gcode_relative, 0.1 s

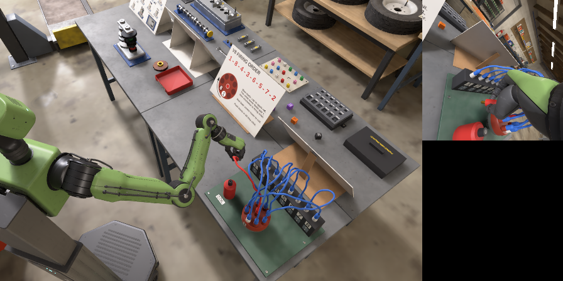R 442 -587 1029, -27 -21 -94, 29 -95 12, 2, tips 15 35 123, 16 60 125, 7 45 62, -10 42 56. Base. Camera -247 -697 2113, 56 18 -81, 31 -95 0

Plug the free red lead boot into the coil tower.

G91 G1 X-12.4 Y0.3 Z1.2 A-2.3 B4.8 C4.3 S0.0
